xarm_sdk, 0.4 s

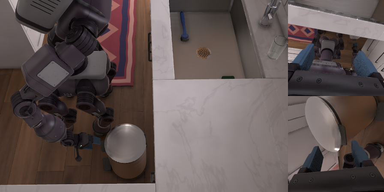R 174 -445 425, 71 10 -69, -69 -10 -72, 69. L 553 -41 1189, 0 0 -100, 0 -100 0, 94. Camera 473 -1083 1971, -1 52 -85, 100 -1 -1
right.set_servo_cartesian([173.8, -445.4, 425.2, -133.9, -0.1, -82.0])
right.set_gripper_position(620)
left.set_servo_cartesian([553.0, -41.2, 1188.8, 180.0, 0.0, 0.0])
left.set_gripper_position(850)

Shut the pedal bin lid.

right.set_servo_cartesian([144.0, -448.7, 510.8, -133.7, -0.1, -82.0])
left.set_servo_cartesian([553.0, -41.1, 1188.9, 180.0, 0.0, 0.0])
